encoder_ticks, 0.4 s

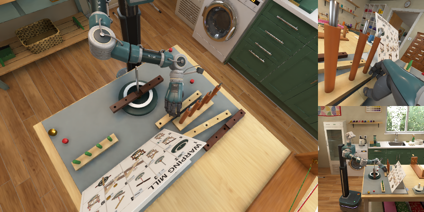R joints 78 18 -100 86 22 -86 127, 678 -16 49, 45 5 -89, 69 -66 31, 40, tips 16 20 124, 21 75 126, 4 75 125, -13 76 122, -28 78 109. Torso joints 720. Base. Camera 882 -275 726, -35 24 -91, 40 91 9
2939,2252,909,3021,2293,1066,3498,40,16,20,124,21,75,126,4,75,125,-13,76,122,-28,78,109,720,0,0,2048

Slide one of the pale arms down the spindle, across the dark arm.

2946,2274,895,3078,2295,1039,3520,43,15,16,124,21,75,126,4,75,125,-13,76,122,-28,78,109,719,0,0,2048
